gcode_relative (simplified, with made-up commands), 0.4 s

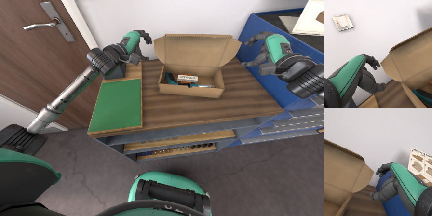R 647 -212 935, 70 29 -66, 69 -2 72, 57, tips 15 11 124, 24 82 126, 6 83 125, -10 40 66, -21 39 59. L 635 188 932, 65 -28 -71, -73 3 -68, 52, tips 15 -13 124, 24 -81 126, 6 -80 125, -10 -40 66, -22 -39 60. Base. Head 12 42. Camera 185 17 1179, 54 15 -83, 20 -98 -5

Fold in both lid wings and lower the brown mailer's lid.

T1 G91 G1 X12.6 Y-5.2 Z3.9 A0.5 B0.8 C0.2 S56.4
T2 G91 G1 X10.2 Y1.7 Z3.2 A-1.9 B-0.6 C3.9 S51.9
